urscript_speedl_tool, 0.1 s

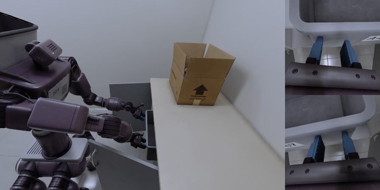R 50 844 610, 83 56 -3, -3 0 -100, 40. L 47 843 891, 80 57 -17, -22 1 -98, 40. Camera 1494, 2 55 83, 100 -4 0

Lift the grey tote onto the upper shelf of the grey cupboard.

speedl(in_tool([0.078, 0.004, 0.111, 0.00, 0.00, 0.00]), a=5) # right
rq_move(146) # right
speedl(in_tool([0.072, -0.025, 0.104, 0.00, 0.00, 0.00]), a=5) # left
rq_move(146) # left
